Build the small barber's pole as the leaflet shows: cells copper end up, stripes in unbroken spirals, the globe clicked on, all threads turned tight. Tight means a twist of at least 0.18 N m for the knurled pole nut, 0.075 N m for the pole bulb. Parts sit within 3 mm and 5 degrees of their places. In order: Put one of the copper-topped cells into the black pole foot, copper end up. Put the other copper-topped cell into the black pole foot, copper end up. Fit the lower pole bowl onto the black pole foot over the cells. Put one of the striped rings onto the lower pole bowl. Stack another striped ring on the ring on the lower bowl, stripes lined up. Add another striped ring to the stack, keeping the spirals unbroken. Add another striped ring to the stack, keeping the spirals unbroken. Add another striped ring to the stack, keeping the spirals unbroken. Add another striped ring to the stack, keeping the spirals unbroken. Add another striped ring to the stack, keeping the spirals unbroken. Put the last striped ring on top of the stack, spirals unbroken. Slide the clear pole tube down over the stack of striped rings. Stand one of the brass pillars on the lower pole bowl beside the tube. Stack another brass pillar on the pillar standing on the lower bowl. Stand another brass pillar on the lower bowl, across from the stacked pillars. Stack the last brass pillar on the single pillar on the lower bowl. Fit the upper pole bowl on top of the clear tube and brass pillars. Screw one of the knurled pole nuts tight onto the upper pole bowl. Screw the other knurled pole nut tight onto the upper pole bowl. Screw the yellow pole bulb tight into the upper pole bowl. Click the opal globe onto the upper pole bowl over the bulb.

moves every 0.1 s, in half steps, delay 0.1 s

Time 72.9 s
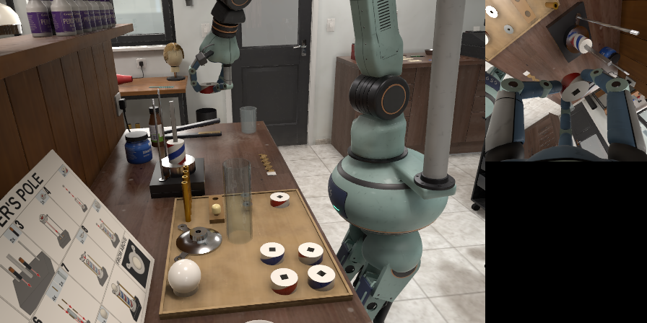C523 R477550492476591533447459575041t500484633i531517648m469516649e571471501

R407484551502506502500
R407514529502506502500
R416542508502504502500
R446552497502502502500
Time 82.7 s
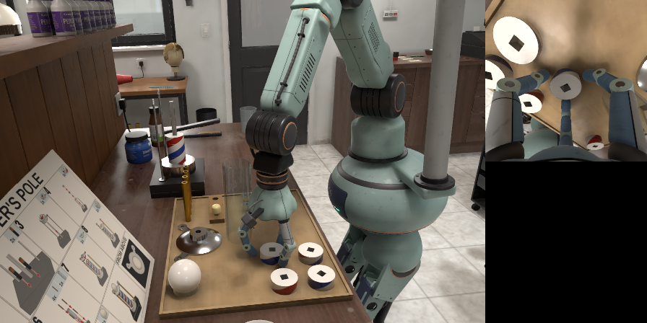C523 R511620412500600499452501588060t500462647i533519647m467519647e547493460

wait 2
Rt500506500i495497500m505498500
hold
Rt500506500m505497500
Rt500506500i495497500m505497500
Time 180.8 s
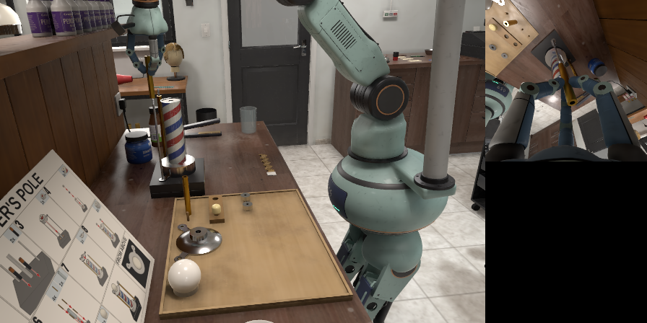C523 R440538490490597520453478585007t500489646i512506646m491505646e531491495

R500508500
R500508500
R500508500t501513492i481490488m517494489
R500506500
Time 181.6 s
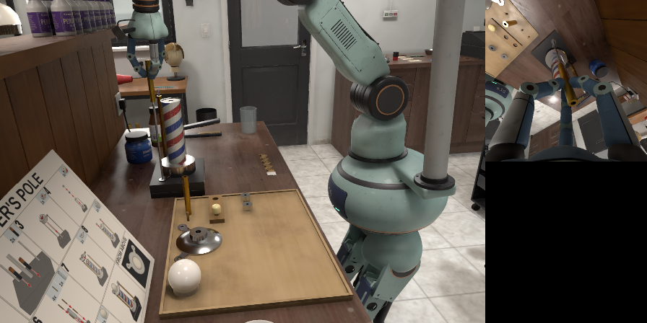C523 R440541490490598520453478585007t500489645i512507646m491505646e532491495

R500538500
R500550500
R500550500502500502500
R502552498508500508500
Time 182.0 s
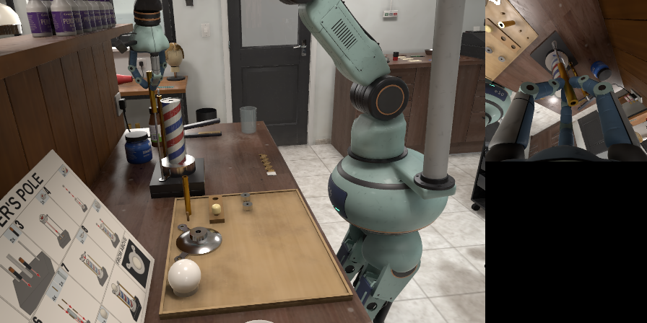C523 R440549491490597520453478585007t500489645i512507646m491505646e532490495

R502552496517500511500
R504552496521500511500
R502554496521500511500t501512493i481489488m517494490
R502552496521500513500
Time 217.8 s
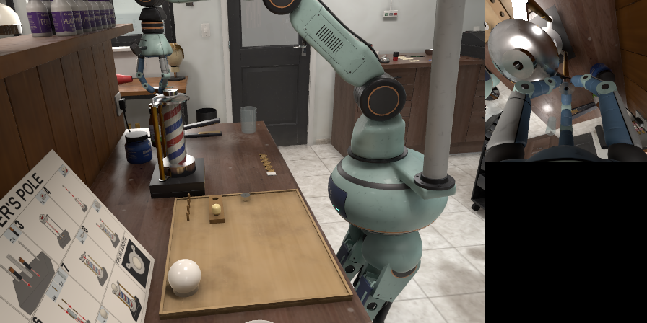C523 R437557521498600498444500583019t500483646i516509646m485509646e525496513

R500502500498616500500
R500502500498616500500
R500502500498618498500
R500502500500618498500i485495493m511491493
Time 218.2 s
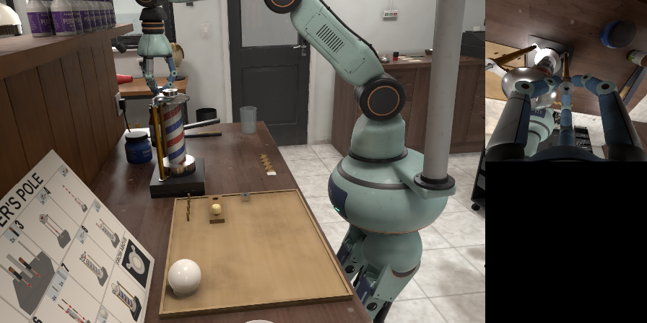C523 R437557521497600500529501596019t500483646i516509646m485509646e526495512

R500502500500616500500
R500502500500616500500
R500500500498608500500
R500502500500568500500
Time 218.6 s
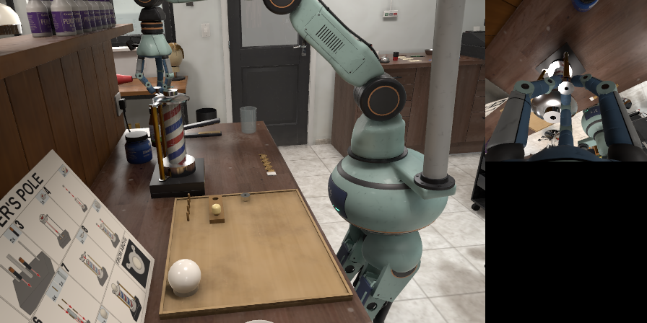C523 R437557521498600502593501538019t500482646i515509646m484508646e525496512

R502502500500524500500
hold
hold
Rt500508497i490496496m509495496
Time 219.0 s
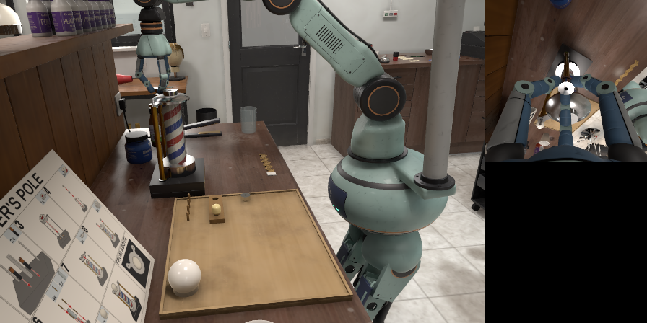C523 R437557522499600502600501508021t500481647i516509646m483508646e525496512

Rt500503499i497499499m503498499
Rt500499500i501501500m499500500
Rt500497500i503502500m497502500
Rt500495500i504503500m496502500
Rt500494499i505503500m495504500
Rm497503500
Rt500498500m498502501
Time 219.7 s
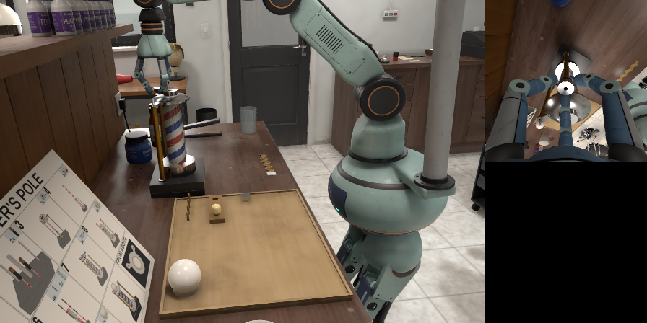C523 R437557522499600502600501508032t500475646i520512646m479511646e525496512

R498498500500492500500
R498496500500452500500
R500496500502412498500
R502496500502394498500
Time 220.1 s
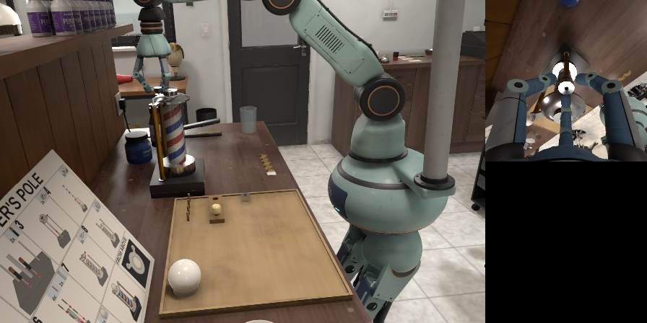C523 R437556522499600501595501532035t500474647i522513646m478512647e525496512

R500498500500388498500
R500500500500390498500
R500500500502390498500
R500498500500390500500
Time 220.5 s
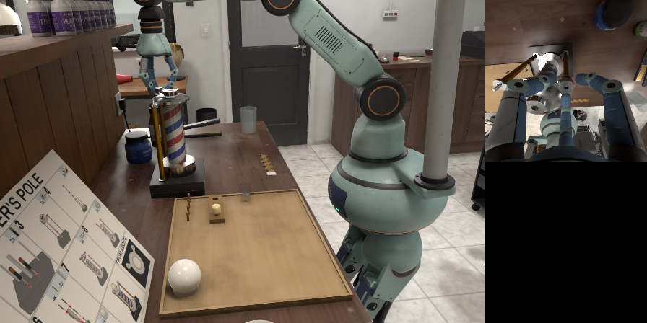C523 R437556521499600501540499592035t500474647i522513646m478512647e524497512

R500498500500388500500
R500500502500390500500
R500500500500392498500
R500500500502392500500
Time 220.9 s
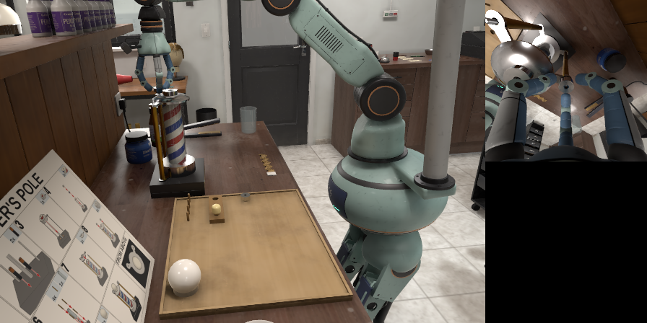C523 R437556522499600500457500590035t500474647i522513646m478512647e524497512

R500500500502388500500
R502500500502388500500
R500500500500388500500
R500500500500390500500
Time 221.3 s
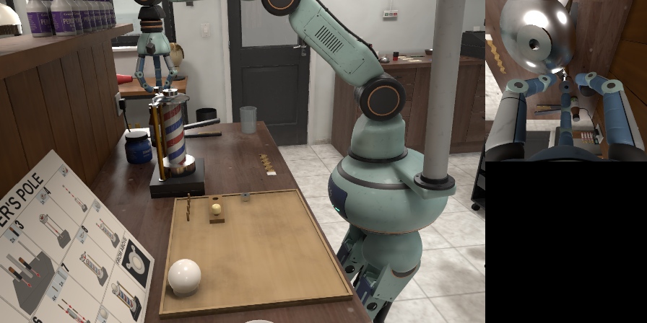C523 R437556521499600500404499528035t500474647i522513646m478512647e524497512

R500500500502390500500
R500500500502390500500
R500500500502388500500
R500500500502390500500
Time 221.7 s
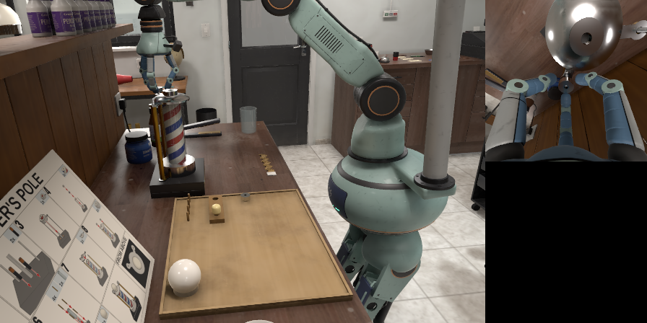C523 R437556521500600500415500447035t500474647i522513646m478512647e524497512

R500500500502390500500
R500500500502388500500
R500500500500388500500
R500500500500390500500
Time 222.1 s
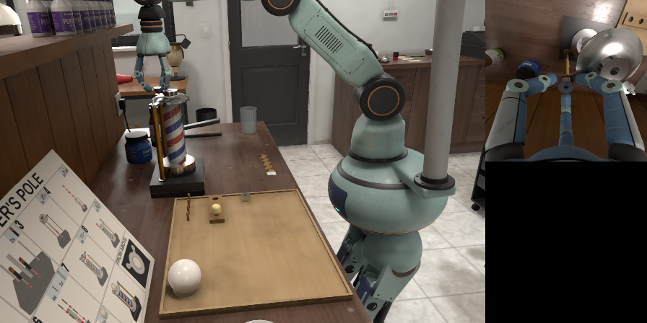C523 R437556521500600500483500401035t500474647i522513646m478512647e524497512

R500500500502388500500
R500500500502390500500
R500500500502388500500
R500502500502388500500
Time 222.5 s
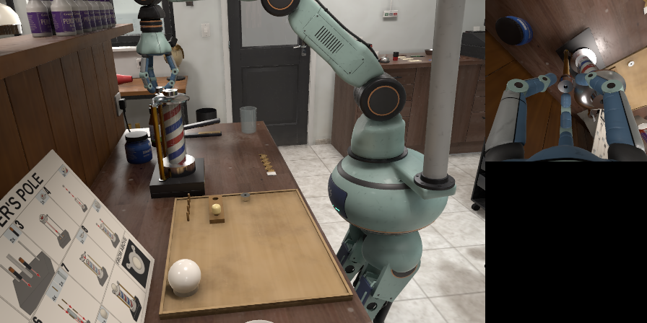C523 R437556521500600500562500422035t500474647i522513646m478512647e524497512

R500504500500396500500
R500504500500436500500
hold
hold
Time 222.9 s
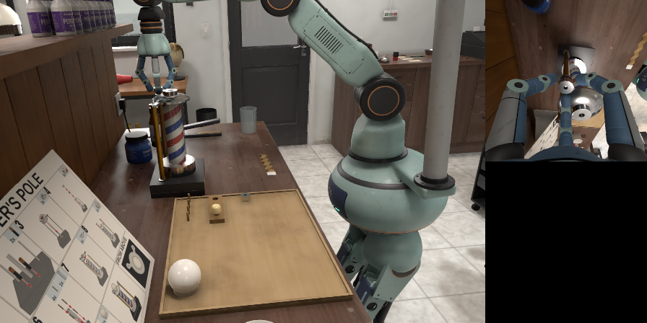C523 R437556522500600500596500471035t500474647i522513646m478512647e524497512

R500498500500500500500
hold
Rt500505500i496498500m505498500
hold
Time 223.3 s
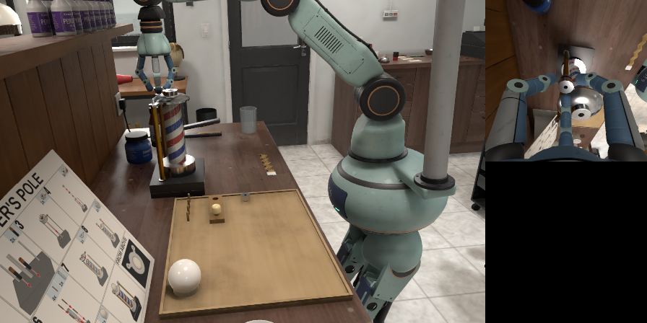C523 R437556522500600500596500471034t500474647i522513646m478512647e524497512

Rt500505500i496498500m505497500
Rt500505500i496497500m505497500
Rt500505500i496497500m505497500
Rt500500499i496497500m501499499
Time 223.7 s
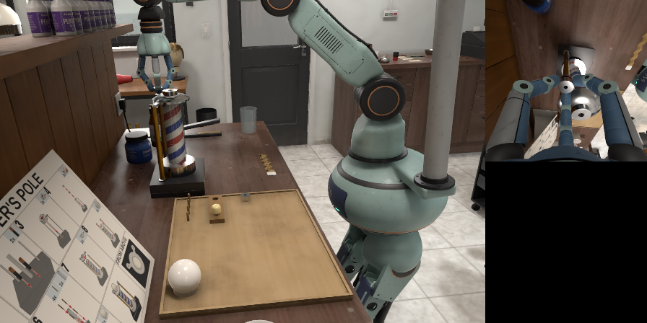C523 R437556521500600500596500471022t500481647i517510647m483510647e524497512

Rt500502499i498498499m504498498
R500502500t500507497i493496496m509495495
Rt500509497i491495495m511493495
hold
R500500500500508500500
R500500500500546500500
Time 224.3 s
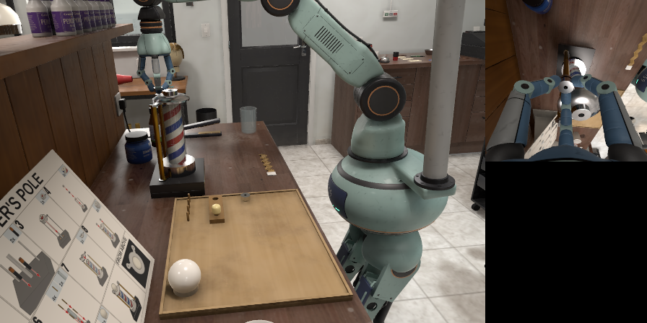C523 R437556521500600500595500470020t500482646i515509646m485509647e524497512

R500500500498588500500
R500500500498608500500
R498500500500610500500t500510496i489494495m511492494
R498500500500610500500t500511495i488493494m513491493
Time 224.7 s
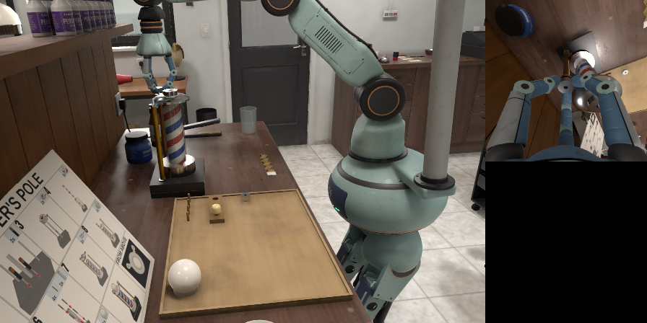C523 R437556521500600500558500419020t500482647i515509646m485509647e524497512

R500500500498612500500i487493493m513490492
R500500500498612500500
R498500500498610500500
R498500500498610500500
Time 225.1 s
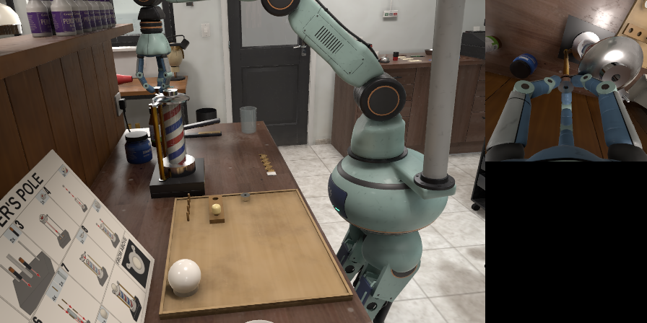C523 R437556521499600500478500403019t500482646i515509646m486509647e524497512

R500500500498612500500
R500500500498612498500
R498500500498612498500
R498500500498612500500
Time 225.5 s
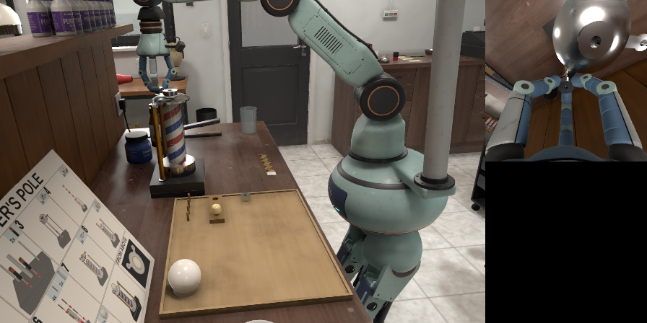C523 R437556521500600500412500452019t500482646i515509646m486509646e524497512

R500500500500612500500m512490493
R500500500498610500500
R500500500498612500500
R500500500498610500500
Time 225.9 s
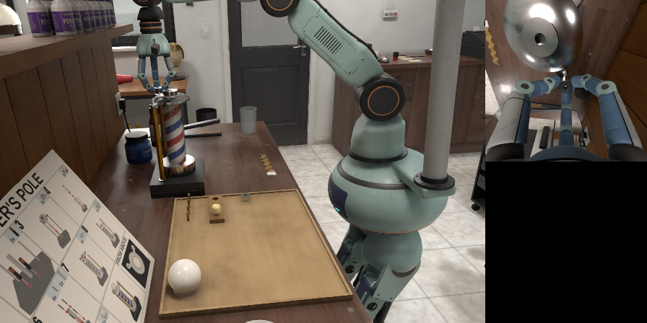C523 R437556522500600500406500534019t500482646i515509646m485509646e524497512

R500500500500612500500
R500500500500610500500
R500500500498612500500
R500500500498610500500
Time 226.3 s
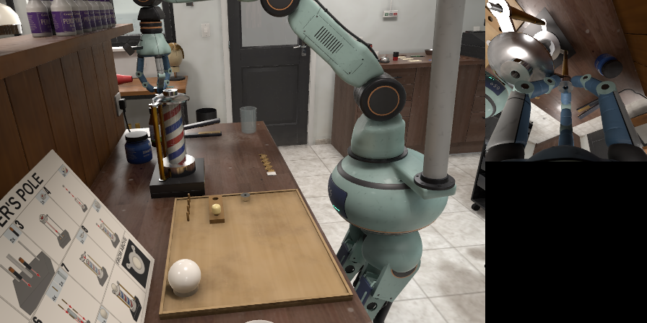C523 R437556522500600500463500593019t500482646i515509646m485509647e524497512

R500500500500610500500
R500500500500610500500
R500500500500612500500
R500500500498610500500
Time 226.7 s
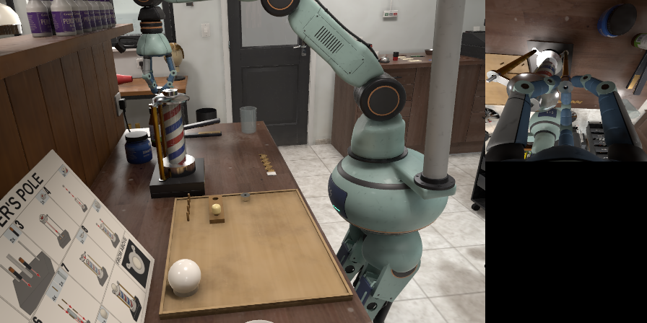C523 R437556522500600500545500589019t500482646i515509646m485509647e524497512

R500500500498610500500
R500500500500612500500
R500500500500602500500i488492494m512489493
R500500500500564500500
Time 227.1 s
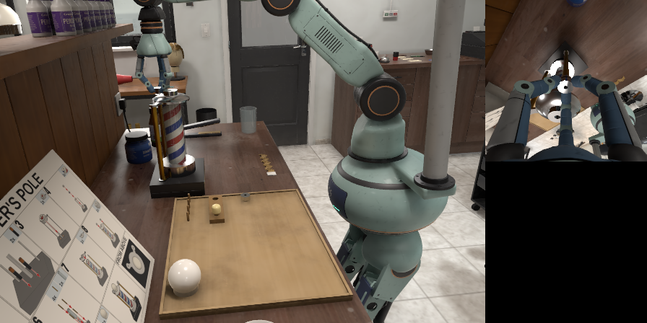C523 R437556522500600500596500526019t500482646i515509646m485509647e524497512

R498500500500522500500
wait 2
Rt500509496i491494495m509492495
Rt500503499i497498499m503497499
Rt500499500i501500500m499500500
Rt500497500i503501500m497501500
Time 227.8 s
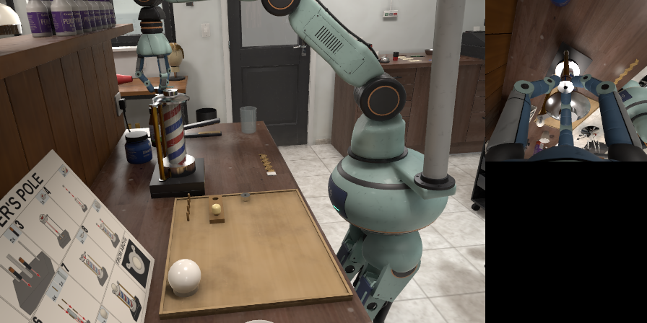C523 R437556522499600500600501508021t500481647i515510647m484509647e524497512

Rt500495500i504502500m496502500
Rt500493500i506503500m494504499
Rt500496500m495503499
Rm497502500
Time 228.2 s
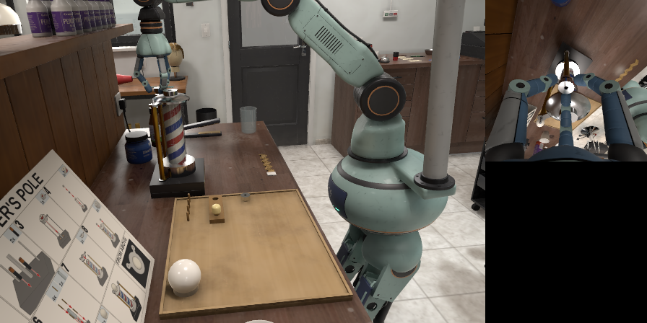C523 R437556522499600500600501508032t500475647i520512647m479512647e524497512

R502500500500492500500m499500500
R500498500500454500500
R500496500502412500500
R500498500502392500500m501500500
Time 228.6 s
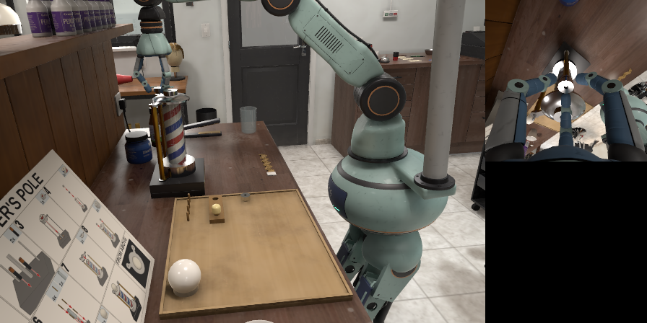C523 R437556522500600500595500532035t500474647i522513647m477513647e524497512

R500498500500390500500
R500500500500388500500
R500500500502390500500
R498500500502388500500
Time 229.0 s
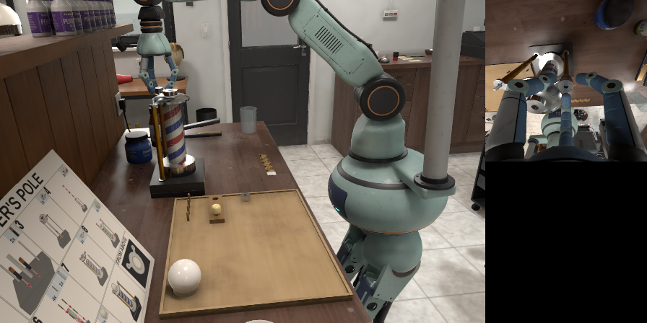C523 R437556522500600500539500592035t500474647i522513647m478513647e524497512

R498500500500390500500
R500500500500390500500
R500500500500390500500
R500500500502390500500
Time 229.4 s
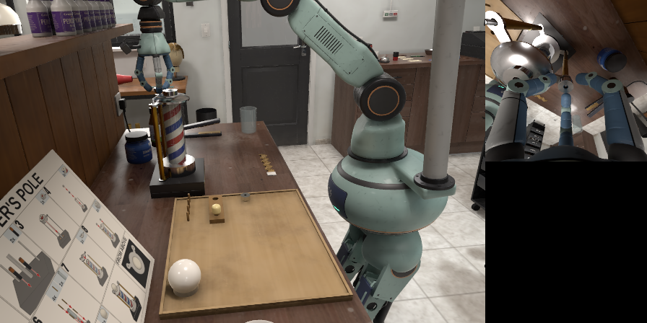C523 R437556522500600500457500590035t500474647i522513647m478513647e524497512

R500500500502388500500
R500500500500388500500
R500500500500388500500
R500500500502390500500
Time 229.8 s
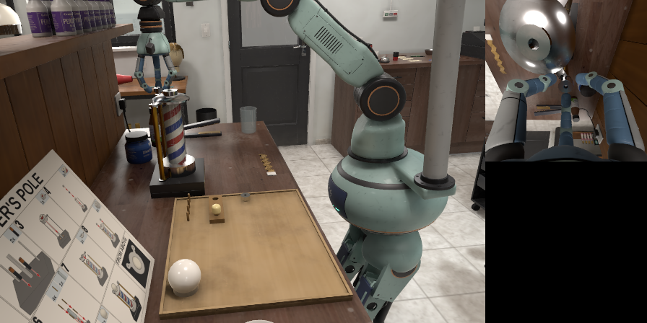C523 R437556522500600500404500528035t500474647i522513647m478513647e524497512

R500500500502390500500
R500500500500390500500
R500500500500390500500
R500500500502388500500
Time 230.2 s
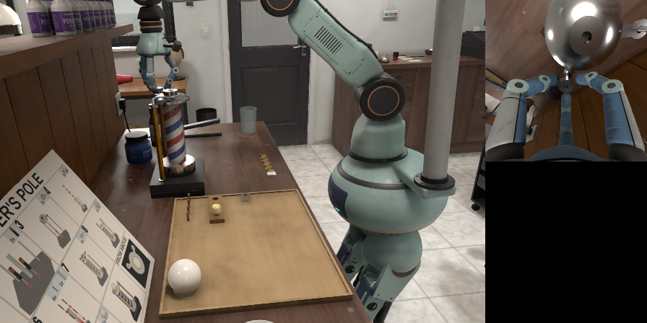C523 R437556522500600500415500447035t500474647i522513647m478513647e524497512

R500500500502388502500
R500500500502388500500
R500500500502388500500
R500500500500390500500
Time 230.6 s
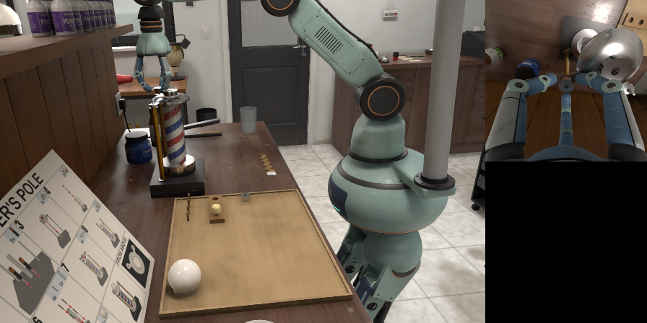C523 R437556522500600500485500401035t500474647i522513647m478513647e524497512

R500500500500392500500
R500500500502392500500
R500500500502390502500
R500502500502390502500
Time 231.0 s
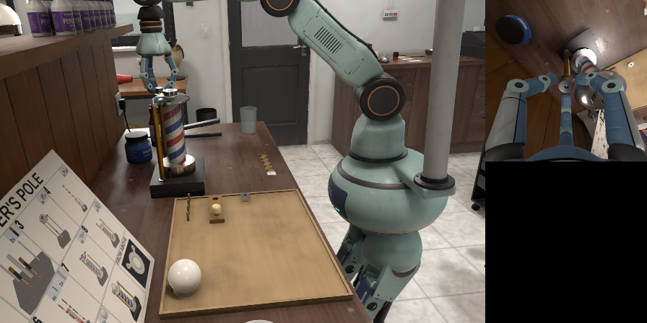C523 R437556522500600500563500422035t500474647i522513647m478513647e524497512

R500504500502398500500
R500502500500436500500
R500500500500478500500
hold
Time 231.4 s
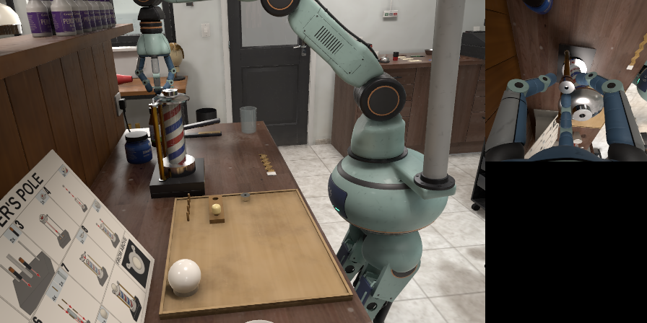C523 R437556522499600500596501471035t500474647i522513647m478513647e524497512

hold
Rt500505500i496497500m504498500
hold
Rt500505500i496497500m504497500
Rt500505500i495498500m504497500
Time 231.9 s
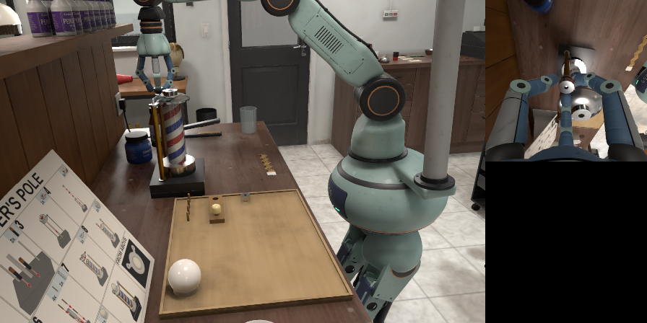C523 R437556522499600500596501472029t500478647i520511647m481511647e524497512

Rt500505500i495498500m504497500
Rt500501500i495498500m505498500
Rt500503499i497498499m503498499
Rt500507497i492495496m508495496
Rt500511495i487493493m513493493
Rt500512494i486492492m514492492
